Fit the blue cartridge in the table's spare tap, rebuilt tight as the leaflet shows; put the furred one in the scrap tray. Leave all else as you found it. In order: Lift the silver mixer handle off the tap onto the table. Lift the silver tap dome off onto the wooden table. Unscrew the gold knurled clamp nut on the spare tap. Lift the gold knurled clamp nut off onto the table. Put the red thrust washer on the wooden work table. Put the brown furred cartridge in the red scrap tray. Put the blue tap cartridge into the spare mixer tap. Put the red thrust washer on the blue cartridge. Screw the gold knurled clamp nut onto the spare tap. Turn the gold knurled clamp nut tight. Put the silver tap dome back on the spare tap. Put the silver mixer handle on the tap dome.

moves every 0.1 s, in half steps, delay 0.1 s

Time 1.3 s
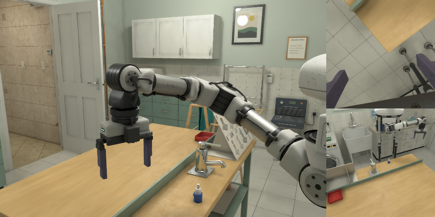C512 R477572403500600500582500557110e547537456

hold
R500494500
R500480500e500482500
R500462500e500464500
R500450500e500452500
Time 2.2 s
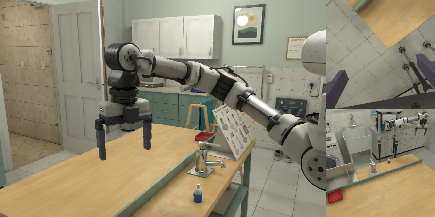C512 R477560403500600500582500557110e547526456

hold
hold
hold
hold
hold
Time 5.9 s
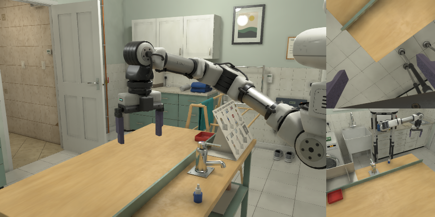C512 R484559426500600500582500557110e554523479

B504496500
B503496500
B502496500
B502497500
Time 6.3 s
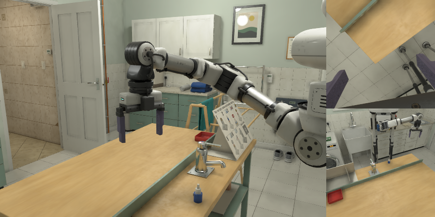C512 R485559429500600500582500557110e554523482

B502498500
hold
hold
hold
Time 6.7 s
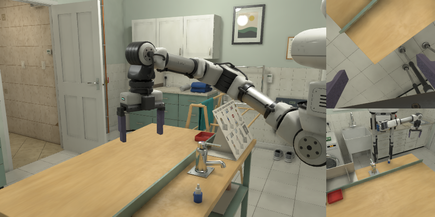C512 R485559430500600500582500557110e555523483

hold
hold
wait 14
B507499500
B520498500
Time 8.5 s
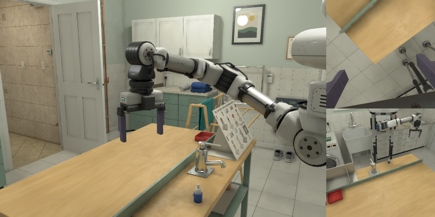C512 R485559430500600500582500557110e555523483

B537496499
B550495499
B556494499
B555495500
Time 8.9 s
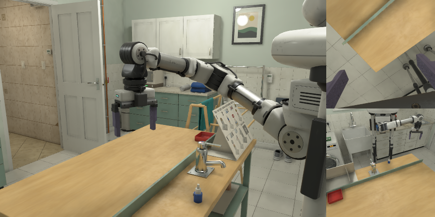C512 R478559444500600500582500557110e549523494

B547495500
B533497500
B516498499
B504498499
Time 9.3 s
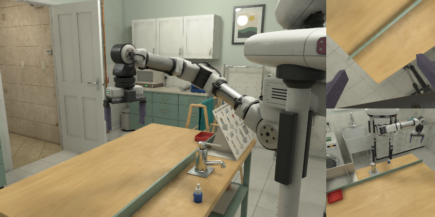C512 R469560460500600500582500557110e539523512

B501494500
B504489500
B508483500
B511478500
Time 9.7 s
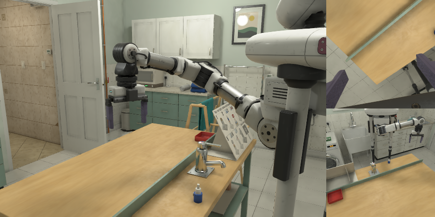C512 R471559462500600500582500557110e540523514

B513473500
B515469500
B516465500
B518462500
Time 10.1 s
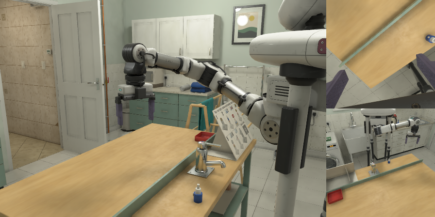C512 R478559473500600500582500557110e546523524

B519460500
B520458500
B520456500
B521454500
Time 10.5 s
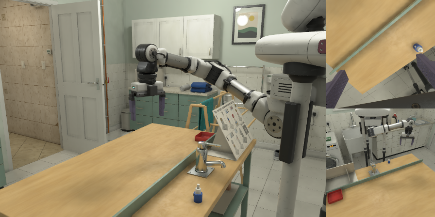C512 R487559489500600500582500557110e555523540

B521454500
B521455499
B521456499
B520457500
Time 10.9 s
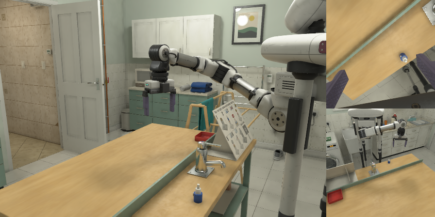C512 R498559507500600500583500556110e566523557

B519460500
B517463500
B516466500
B514470500
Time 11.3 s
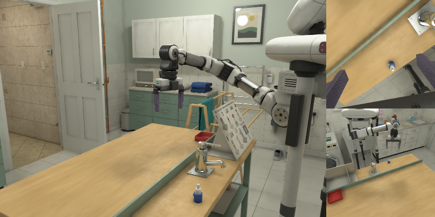C512 R507559522500600500583500556110e576523573

B512474500
B510479500
B507484500
B505490500
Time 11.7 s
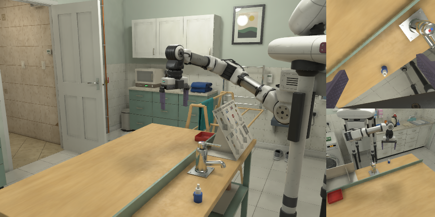C512 R513559532500600500583500556110e582523584

B502495500
hold
hold
hold
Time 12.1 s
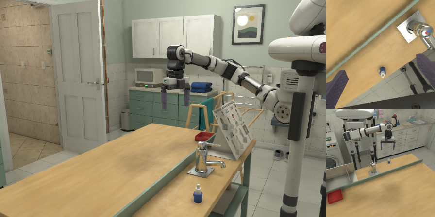C512 R514559534500600500583500556110e584523586

hold
R517496510500498500460
R539490520500496500460
R571484536500494500460
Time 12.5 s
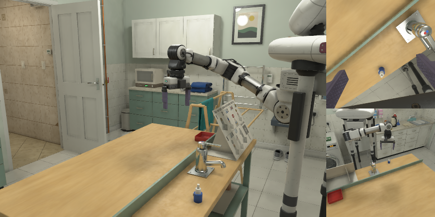C512 R516559535500600500582500557110e584523587

R594480549498492499500
R608478557498492499460
R610480558499490497473
R611486556501490498500
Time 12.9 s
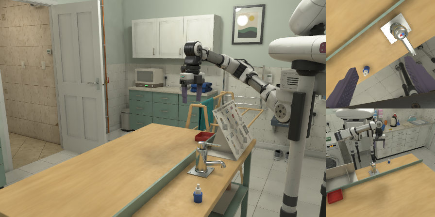C512 R535555544499600500579501561067e600524597

R609492555501490498500e607520541
R608496557501490498500e623504529
R608498557499490497500e630502518
R607500554499490497500e637498506
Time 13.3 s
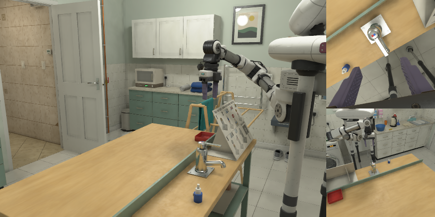C512 R557553556499600500574500567062e623527605

R600500551498492499500e626512502
R578500541500494500500e604504492
R553500528501494498500e576494486
R527500514e542488488
